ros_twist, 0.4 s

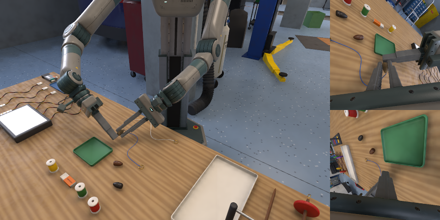R 727 -268 41, 36 61 -71, -63 -40 -66, 0. L 710 -239 48, 25 -79 -56, -36 -61 71, 17. Camera 1314 -65 575, -82 0 -57, -1 100 0

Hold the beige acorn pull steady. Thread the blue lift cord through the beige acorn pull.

right_twist: {linear: {x: 0.026, y: -0.014, z: 0.004}, angular: {x: 0.00, y: 0.00, z: 0.00}}
right_gripper: {position: 0.000}
left_twist: {linear: {x: 0.000, y: 0.000, z: 0.000}, angular: {x: 0.00, y: 0.00, z: 0.00}}
left_gripper: {position: 0.000}
